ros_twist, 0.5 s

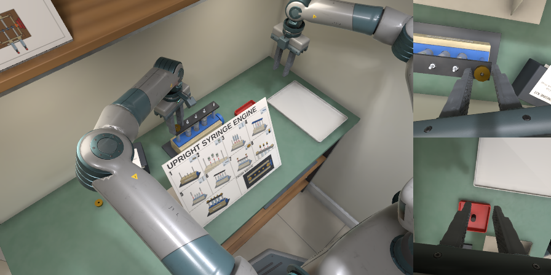R 719 -325 220, 0 0 -100, -98 -18 0, 38. L 703 138 173, 0 0 -100, -45 89 0, 35. Base. Camera 138 333 977, 49 -27 -83, -49 -87 0

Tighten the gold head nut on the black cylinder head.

right_twist: {linear: {x: 0.000, y: 0.000, z: 0.000}, angular: {x: 0.00, y: 0.00, z: 0.00}}
right_gripper: {position: 0.038}
left_twist: {linear: {x: 0.000, y: 0.000, z: 0.001}, angular: {x: 0.00, y: 0.00, z: 2.05}}
left_gripper: {position: 0.035}
cmd_vel: {linear: {x: 0.000, y: 0.000}, angular: {z: 0.000}}
